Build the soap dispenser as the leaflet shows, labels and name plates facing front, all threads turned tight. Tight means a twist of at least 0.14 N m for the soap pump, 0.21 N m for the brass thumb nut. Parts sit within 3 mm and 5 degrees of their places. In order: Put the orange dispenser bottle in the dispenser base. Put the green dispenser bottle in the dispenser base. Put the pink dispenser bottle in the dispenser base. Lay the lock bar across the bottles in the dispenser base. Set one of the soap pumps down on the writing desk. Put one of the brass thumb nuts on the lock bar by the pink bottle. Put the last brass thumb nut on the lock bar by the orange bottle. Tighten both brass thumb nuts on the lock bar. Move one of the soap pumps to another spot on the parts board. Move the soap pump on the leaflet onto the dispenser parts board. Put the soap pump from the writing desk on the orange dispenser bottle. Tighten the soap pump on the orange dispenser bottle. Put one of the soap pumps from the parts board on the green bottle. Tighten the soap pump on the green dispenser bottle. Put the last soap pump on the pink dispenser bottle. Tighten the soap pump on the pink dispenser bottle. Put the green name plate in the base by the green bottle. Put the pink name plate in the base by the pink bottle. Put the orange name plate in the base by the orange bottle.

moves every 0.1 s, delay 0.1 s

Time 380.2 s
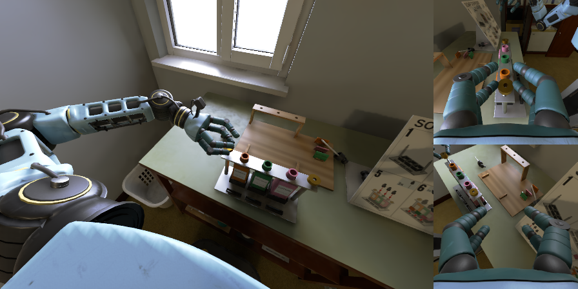C551 R605563277464564568588500547059t519462631i519538631m481538631r481462631e610588195 L507578318588529463461500408023t519520631i519480631m481480631r481520631e392556301

Lm500505499
L500500500
hold
hold
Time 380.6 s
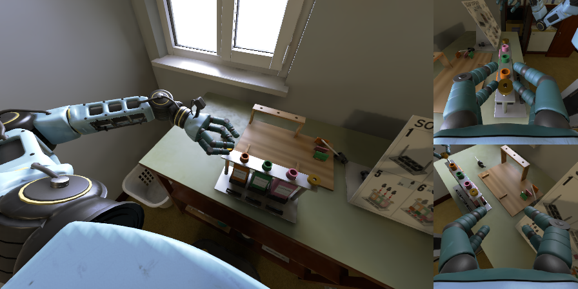C551 R605563277464564568588500547059t519462631i519538631m481538631r481462631e610588195 L507579318588529463461500408023t519520631i519480631m481480631r481520631e392556301

hold
L499500499
L500502499m500506499
L500504500501500501500r500495499
L500505500
L499505499
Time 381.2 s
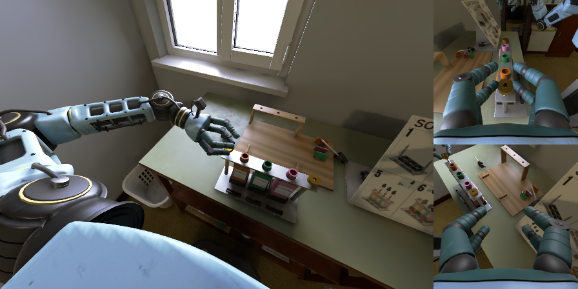C551 R605563277464564568588500547059t519462631i519538631m481538631r481462631e610588195 L507579318588529463461500408023t519520631i519480631m481480631r481520631e393557301

L499505499
L499505499
L500505499r500494499
L500505499r500494498
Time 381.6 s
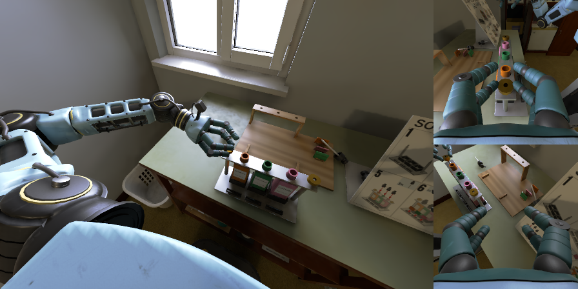C551 R605563277464564568588500547059t519462631i519538631m481538631r481462631e610588195 L507581318588530463461501408023t519520631i519480631m481480631r481520631e393557301

hold
Lm500506498r500494498
Lr500494498
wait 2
Lt500507500i500492500m500498499r500502499
Lm500497499r500504499
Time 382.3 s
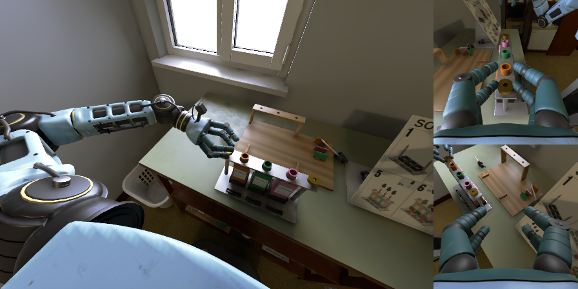C551 R605563277464564568588500547059t519462631i519538631m481538631r481462631e610588195 L507583318588530463461501408023t519520631i519480631m481480631r481520631e393557301

Lm500496499r500505499
Lm500496499r500505500
Li500499500m500496501r500504501
Lm500497501r500503501
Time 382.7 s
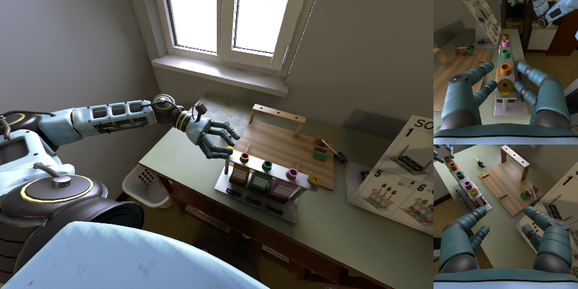C551 R605563277464564568588500547059t519462631i519538631m481538631r481462631e610588195 L507583318588530463461501408037t519527632i519473631m481476630r481524630e393557301

hold
Lm500499500
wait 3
Le500505499
Le500511498
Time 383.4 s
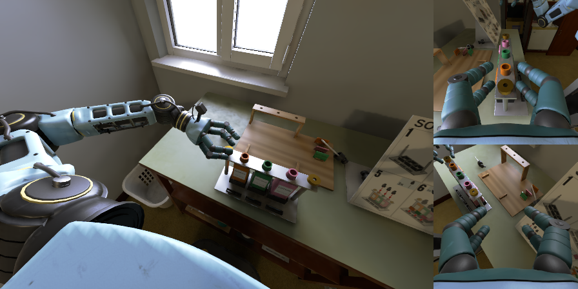C551 R605563277464564568588500547059t519462631i519538631m481538631r481462631e610588195 L507583318588530463461501408038t519527632i519473631m481473631r481527631e393557301

hold
Le501516497
Le501520496
Le503526495
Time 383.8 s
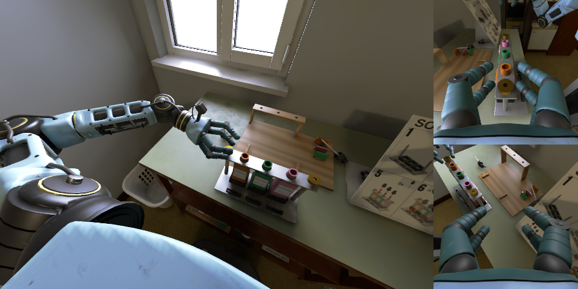C551 R605563277464564568588500547059t519462631i519538631m481538631r481462631e610588195 L507583318588530463461501408038t519527632i519473631m481473631r481527631e393561301

Le505530494
Le507536492
Le511542490
Le515547488
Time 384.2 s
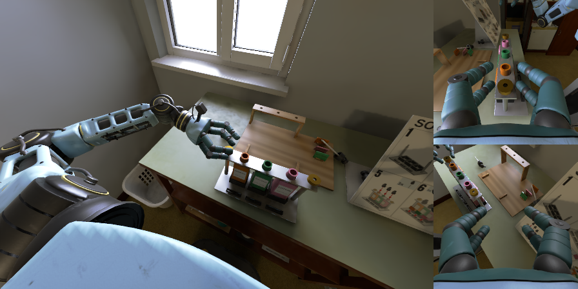C551 R605563277464564568588500547059t519462631i519538631m481538631r481462631e610588195 L507583318588530463461501408038t519527632i519473631m481473631r481527631e394571298

Le521550487
Le527551486
Rt500501500i500499500m500499500r500501500 Li500501500m500501500r500499500e534550485
R496501501498496498500t500512500i500488500m500488500r500512500 L495494501e528537489
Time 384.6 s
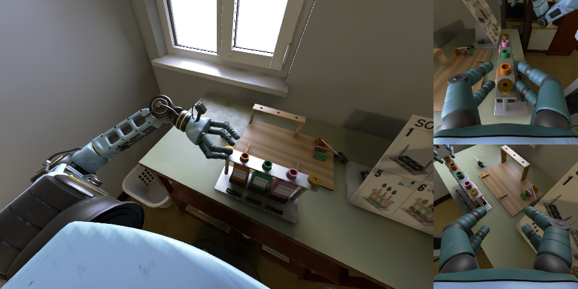C551 R605563277464564568588500547059t519462631i519538631m481538631r481462631e610588195 L507583318588530463461501408038t519527632i519473631m481473631r481527631e401588294

R489502504495489496500 L488487504
R480504509491480492500t500512500i500488500m500488500r500512500 L482481507500496501500
R471505514488472489500t500503500i500495499m500495499r500505499e525454512 L480479507501489503500
R467507516487467487500t500510497i500484495m500484495r500516495e525450525 L485483508501478506500
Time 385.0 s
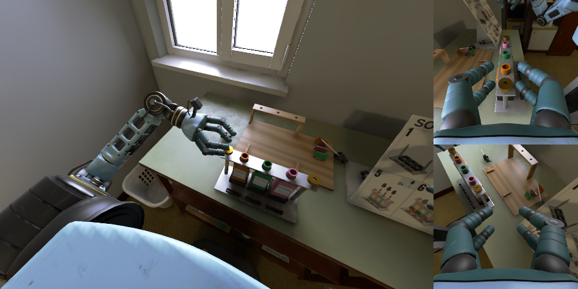C551 R601564279459569559582499558038t519473631i519527631m481527631r481473631e614582196 L504579320588530464462500407037t519527632i519473631m481474631r481526631e407597291

R465508516487464485500t500503500i500494499m500494499r500506499e520458540 L493490510500467509500
R464508516488463483500t500511497i500483495m500483495r500517495e512470556 L502495521498459510500e478483489
R462508517489461481500t500500501i500500501m500500501r500500501e506474563 L509496538494456511500e484472511
R461508518492461479500t500508498i500489497m500489497r500511497e500474562 L517497547491455510500e492460534
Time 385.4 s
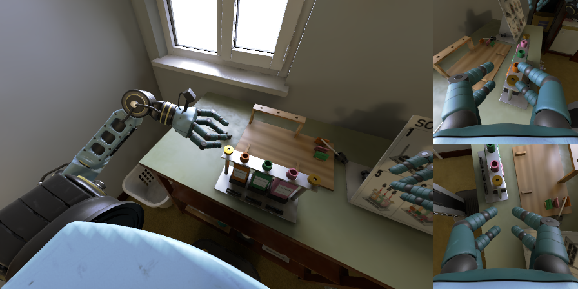C551 R589567284455585527550499587019t519481630i519516629m481516629r481484629e621567209 L501575325592540497497498400037t519527632i519474631m481474631r481526631e399592286

R462508517495462479500t500496502i500508503m500508503r500492503e496471555 L524498544489457508500e513471548
R463508515498464479500i500508503m500508503r500492503e493469548 L531498530490457508500e544495556
R462508514501463479500e490466543 L539497508490456508500e578512562
R462509514504463479500e487463538 L541495486490454509500e601505564
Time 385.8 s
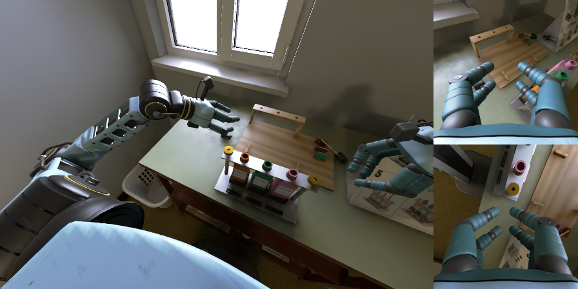C551 R576571289472596501504500600018t519481630i519516630m481516630r481484630e620558230 L508576341576553536549488414037t519527632i519474631m481474631r481526631e402583300

R466511513505465481500e486466532 L529494464489453509500e605483557
R472512510505471485500e487472524 L511494452490455510500e585446552
R482513504503482491500e492483512 L490495455492461509500e548409541
R491513501e498493503 L476497466494466509500e521392528
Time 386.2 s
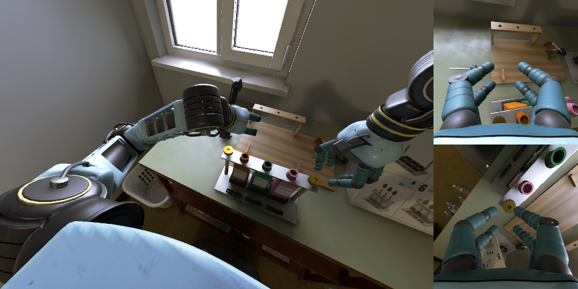C551 R564575294497600498462500592025t519479631i519521631m481521631r481479631e615545242 L518575333542567561588485455037t519527632i519474631m481474631r481526631e435579321

R496512500 L468499475493469509500e508397511
R498509500 L468499480490465509500e513408498
L471499484488459510500e519420490
L480498490488455505500e520433485
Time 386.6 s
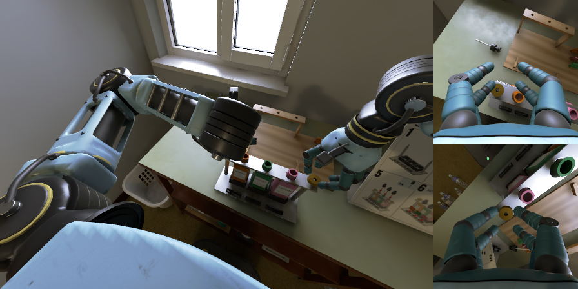C551 R562580295500600500455501590025t519479631i519521631m481521631r481479631e614544243 L509575322510575566600491495037t519527632i519474631m481474631r481526631e442544329

L491497495489453498500e516446483
L498497498491452491500e511454481
L501498499493452488500e506458480
L502498500494453486500e502462479
